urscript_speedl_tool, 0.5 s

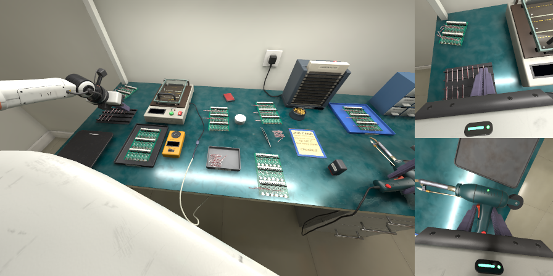R 647 478 207, 8 100 0, 9 0 -100, 44. L -408 478 596, 4 82 57, 100 0 -8, 2. Base. Head 27 50. Camera 519, 0 76 64, 100 0 0

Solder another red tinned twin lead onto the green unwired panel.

speedl(in_tool([0.013, -0.001, -0.155, 0.00, 0.00, 0.00]), a=5) # right
rq_move(179) # right
speedl(in_tool([0.000, 0.000, 0.000, 0.00, 0.00, 0.00]), a=5) # left
rq_move(247) # left
set_base([0.000, 0.000, 0.000])
set_head([0.00, 0.00])
